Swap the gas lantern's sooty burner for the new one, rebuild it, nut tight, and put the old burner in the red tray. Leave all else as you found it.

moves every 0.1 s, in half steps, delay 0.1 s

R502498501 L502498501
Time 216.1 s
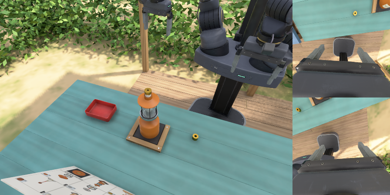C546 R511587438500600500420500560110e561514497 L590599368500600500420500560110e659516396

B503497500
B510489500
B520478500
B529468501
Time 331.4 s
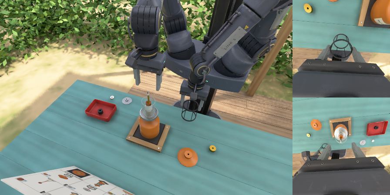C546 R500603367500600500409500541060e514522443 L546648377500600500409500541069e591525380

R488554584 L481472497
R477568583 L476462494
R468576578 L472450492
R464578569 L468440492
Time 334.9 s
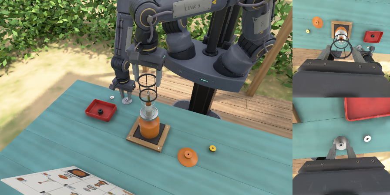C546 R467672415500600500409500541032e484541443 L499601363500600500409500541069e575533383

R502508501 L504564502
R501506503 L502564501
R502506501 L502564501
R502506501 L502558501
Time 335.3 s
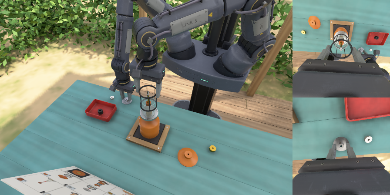C546 R467673415500600500409500541032e484542442 L499615363500600500409500541069e573535381

R502504501 L504546502
R502504501 L504534500
R502504501 L504522500
R502504501 L502516501
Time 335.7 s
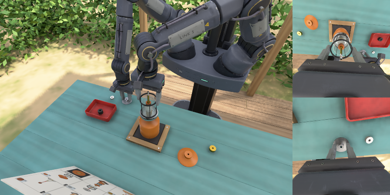C546 R468675415500600500409500541032e483543441 L499622363500600500409500541069e572537380

L502510501
hold
hold
R503498499500500500481 L504498502500500500513
hold
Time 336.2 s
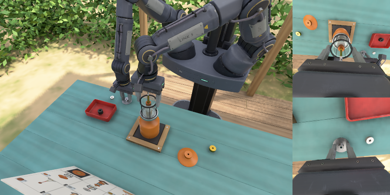C546 R467675416500600500409500541032e483544441 L499624363500600500409500541069e571538380

L502498501
hold
hold
hold
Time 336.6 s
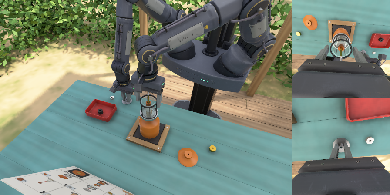C546 R468675415500600500409500541017e483544441 L499624363500600500409500541082e571538380

R502496501 L504496502
R502484501 L504480500
R502468501 L503460499
R502452501 L502436501
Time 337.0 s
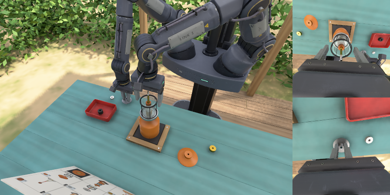C546 R467672415500600500409500541017e484541442 L499620363500600500409500541082e572537380

R504444500 L502420501
R511436488 L502416501
R517430475 L503422495500500500464
R524420463 L506456471
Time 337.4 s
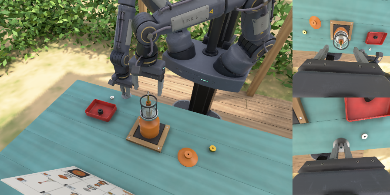C546 R469659413500600500409500541017e489533448 L499604363500600500409500541082e574533383

R527412456 L507494443
R531406449 L515530420
R533408449 L524546415
R534408448 L532562422
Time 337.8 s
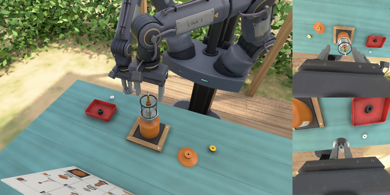C546 R475641403500600500409500541017e498525452 L501608348500600500409500541057e574538377

R537408447 L537570433
R535414446 L541578447e517524459
R536414444 L545582453
R537416442 L549584462
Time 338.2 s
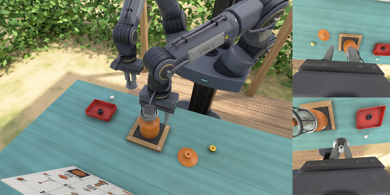C546 R482622392500600500409500541017e504521454 L509624336500600500409500541046e577542369

R538418439 L553586467
R540424435 L556586475
R544428428 L558588480
R549444422 L558586487
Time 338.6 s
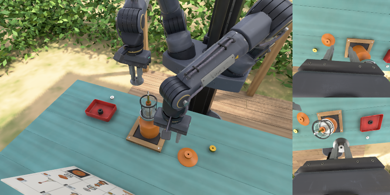C546 R490606378500600500409500541017e509521449 L521642330500600500409500541046e581546363

R550464420 L563586492
R540494435 L566584498
R528516454 L566580503
R516516479 L554564508
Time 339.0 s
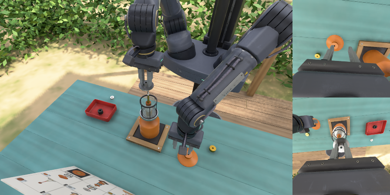C546 R499604364500600500409500541017e513525439 L534661329500600500409500541046e585549358

L538542509
R500498504 L522520505
hold
R499500502
